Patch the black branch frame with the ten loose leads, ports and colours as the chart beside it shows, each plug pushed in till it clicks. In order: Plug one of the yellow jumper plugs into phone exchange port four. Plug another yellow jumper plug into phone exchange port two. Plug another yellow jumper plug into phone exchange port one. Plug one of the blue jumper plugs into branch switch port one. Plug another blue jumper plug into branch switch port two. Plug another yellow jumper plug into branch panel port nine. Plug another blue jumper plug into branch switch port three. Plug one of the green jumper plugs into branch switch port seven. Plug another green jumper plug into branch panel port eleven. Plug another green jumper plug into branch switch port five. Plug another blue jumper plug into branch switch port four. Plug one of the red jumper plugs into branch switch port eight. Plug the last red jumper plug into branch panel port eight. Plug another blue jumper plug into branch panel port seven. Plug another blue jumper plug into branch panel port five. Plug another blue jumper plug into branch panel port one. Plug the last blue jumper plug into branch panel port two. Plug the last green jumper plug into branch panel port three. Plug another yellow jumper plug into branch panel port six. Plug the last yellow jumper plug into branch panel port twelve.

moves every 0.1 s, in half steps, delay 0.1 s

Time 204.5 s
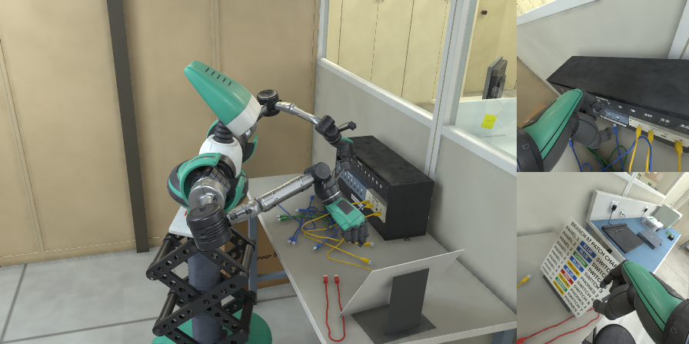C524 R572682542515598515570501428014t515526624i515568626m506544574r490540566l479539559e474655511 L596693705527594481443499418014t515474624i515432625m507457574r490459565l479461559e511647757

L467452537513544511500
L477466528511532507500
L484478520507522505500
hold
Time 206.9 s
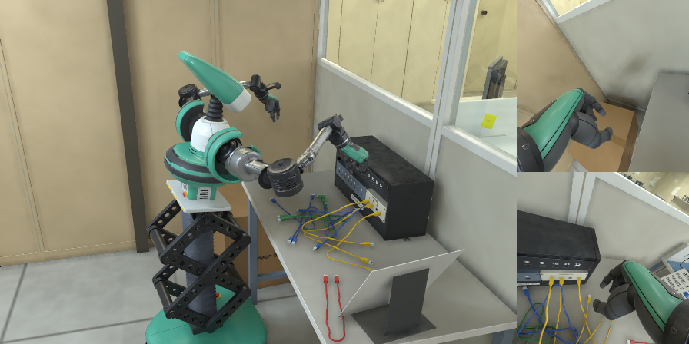C524 R594682658506598520596500472014t515526624i515568626m506544574r490540566l479539559e524654582 L522682815519598490456500410014t515474624i515432625m507457574r490460566l479461559e420654813

hold
hold
hold
hold
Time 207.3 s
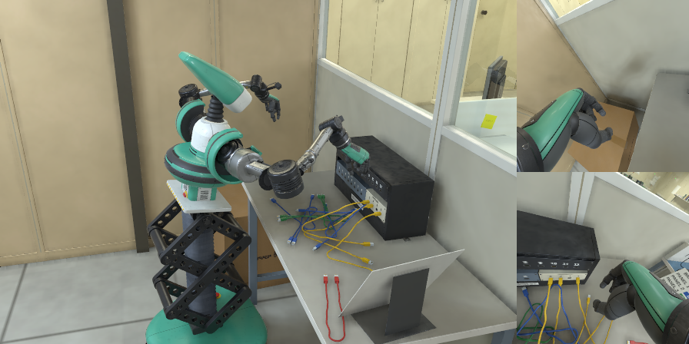C524 R594682657505598520596500472014t515526624i515568626m506544574r490540566l479539559e524655582 L522682814519598491456500410014t515474624i515432625m507457574r490460566l479461559e420654813

hold
L505506485t500499500i500501500
L509514471500498500500t500498500i500502500
L519526449501496498500t501489498i502511498m500499498r500500498l500500499
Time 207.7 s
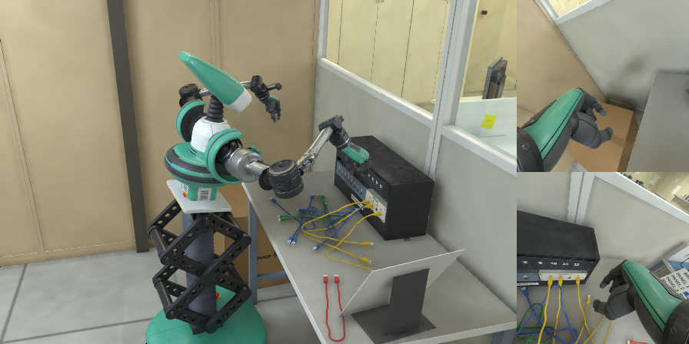C524 R594682657505598520596500472014t515526624i515568626m506544574r490540566l479539559e524655582 L523683812519598491456500410013t515473624i515433625m507457574r490460566l479461559e421654813

L527536426499496497500t500499500i500501500m500499501r499500500l500501500
L535548404499494497500t501491498i501509498m500500499r500500499l500500499
L538554392500494496500t499505501i498496501m500500502r500500501l500500501e578452498
L540558386500494496500i499497501e595450493
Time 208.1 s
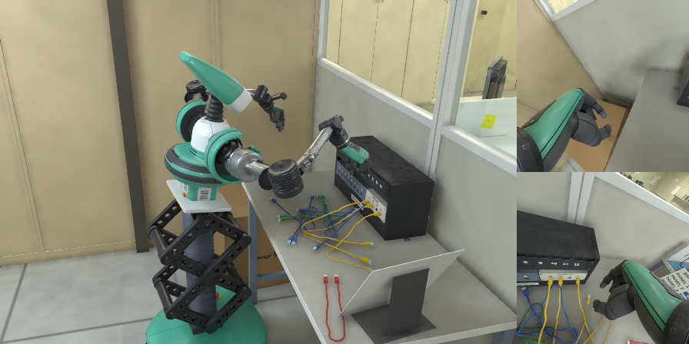C524 R594682657506598520596500472014t515526624i515568626m506544574r490540566l479539559e524655582 L529691796521597492459501409003t516466623i516440624m507457573r490460565l478461559e429649814

L538558386500494496500e613456483
L539560384499492497500e629462472
L541558385497492497500
L541556385498494495500
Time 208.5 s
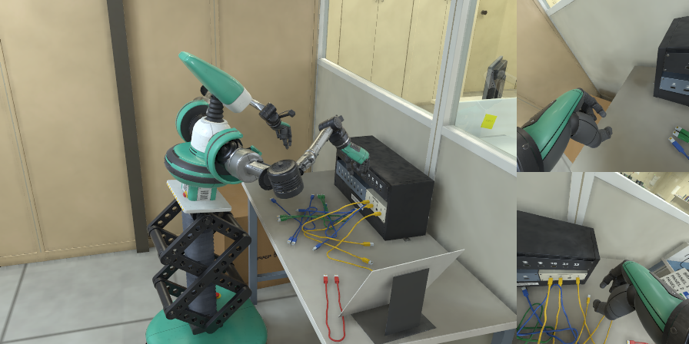C524 R594682657506598520596500472014t515526624i515568626m506544574r490540566l479539559e524655582 L537703772524597493464502407011t515472624i515435625m507456575r490460566l478461560e452640810

L539558384500494496500
L538558386500494496500
L539558384498494495500
L538558386498494495500e606530405
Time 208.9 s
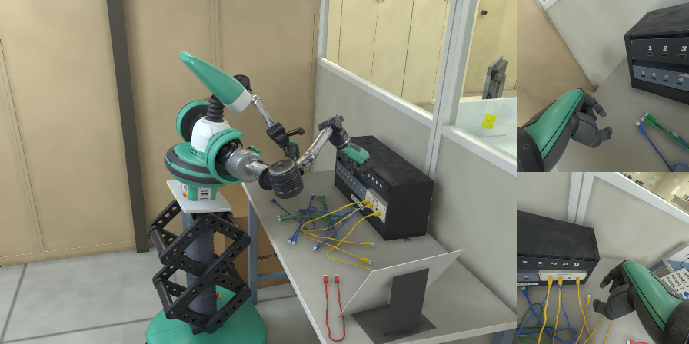C524 R594682657505598520596500472014t515526624i515568626m506544574r490540566l479539559e524655582 L546715749527596494468503405011t515472624i515435625m507456575r490460566l478461560e480640797

L539558388499494497500
L536558400499494497500
L532556414500496496500
L527552440500496496500
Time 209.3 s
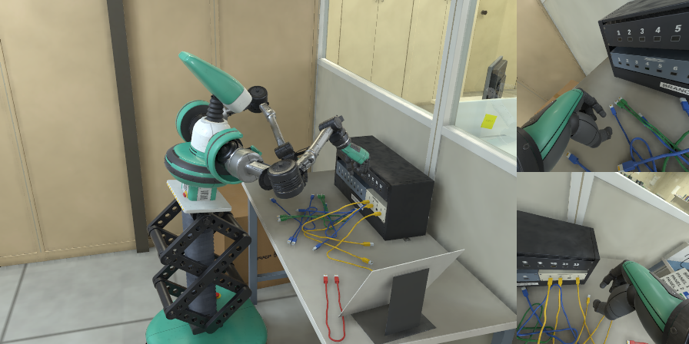C524 R594682657505598520596500472014t515526624i515568626m506544574r490540566l479539559e524654582 L554728726529596495473503404011t515472624i515435625m507456575r490460566l478461560e500648777

L521546463
L514532484
L509520495
L504510502
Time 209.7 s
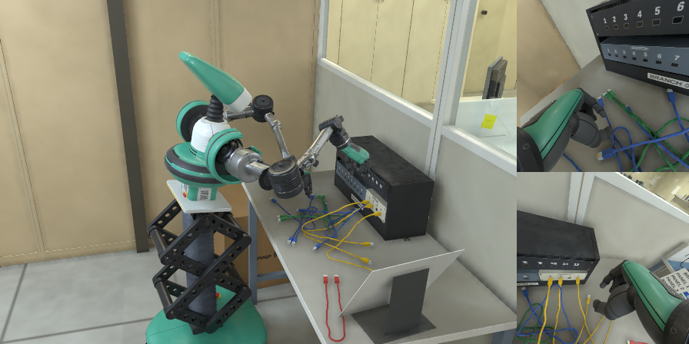C524 R594682657505598520596500472014t515526624i515568626m506544574r490540566l479539559e524655582 L558736719531595496474504403011t515472624i515435625m507456575r490460566l478461560e506655766

hold
hold
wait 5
L504508500
L510518498
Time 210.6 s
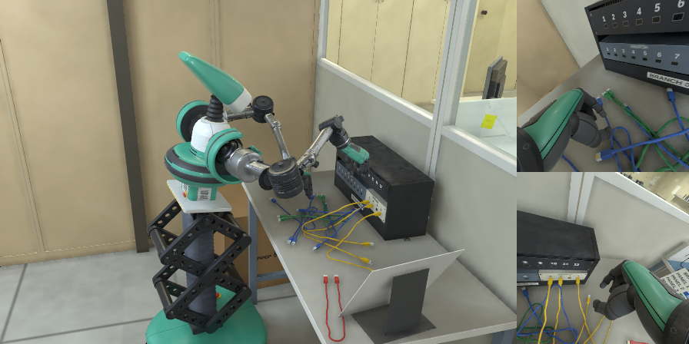C524 R594682657505598520596500472014t515526624i515568626m506544574r490540566l479539559e524655581 L558737719531595496474504403011t515472624i515435625m507456575r490460566l478461560e506656766

L513534495498502499500
L516542494e506538492
L511544494e502552496
L506538496t500498500i500503500e499554502
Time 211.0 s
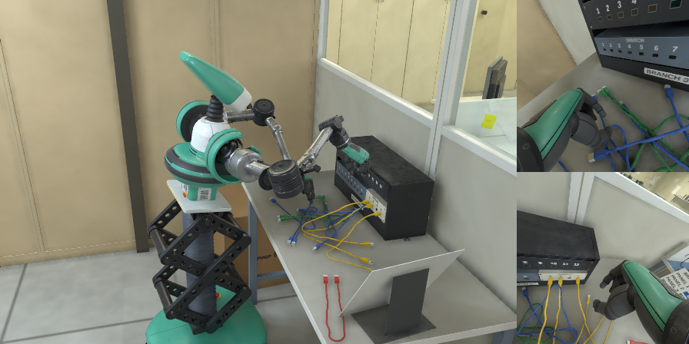C524 R594682657505598520596500472014t515526624i515568626m506544574r490540566l479539559e524655581 L561743719531595495474503404011t515472624i515435625m507456575r490460566l478461560e507660764

L503528499500500500500t500496500i500505500e497534501
L500522500e500520500
L502508501t500496500i500505500
L500506500t500497500i500505500
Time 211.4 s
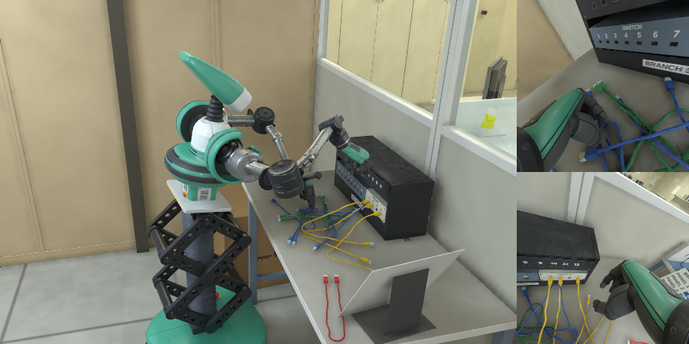C524 R594682657506598520596500472014t515526624i515568626m506544574r490540566l479539559e524655581 L562750718530595495473503404006t515469624i515439625m507456575r490460566l478461560e507668764

L500502500t500497500i501505500
Lt500497500i501506500
Lt500497501i501506500
Lt500496500i501506499
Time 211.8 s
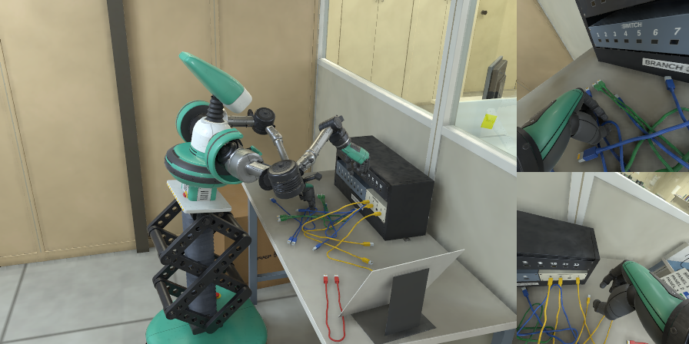C524 R594682657505598520596500472014t515526624i515568626m506544574r490540566l479539559e524655582 L562751718531595495473503404000t515465624i516444626m507456575r490460566l478461560e507669764

Lt500496500i501507498
Lt500494500
hold
Lt500492499
